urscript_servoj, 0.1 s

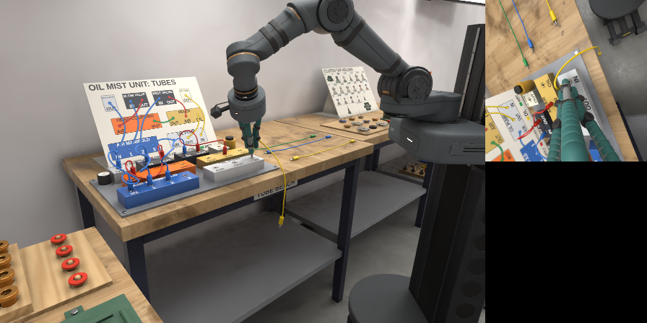R joints -34 20 46 80 -53 81 127, 603 49 905, -5 -49 -87, -85 48 -21, 15. Torso joints 715. Base. Camera 566 995 1184, 6 -94 -33, -100 -7 0
servoj([-0.5883, 0.3453, 0.7974, 1.3882, -0.9210, 1.4181, 2.2190])
rq_move(226)
set_torso([0.715])
set_base([0.000, 0.000, 0.0000])

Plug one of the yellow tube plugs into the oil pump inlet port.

servoj([-0.5912, 0.3510, 0.8063, 1.3984, -0.9156, 1.3929, 2.2355])
rq_move(255)
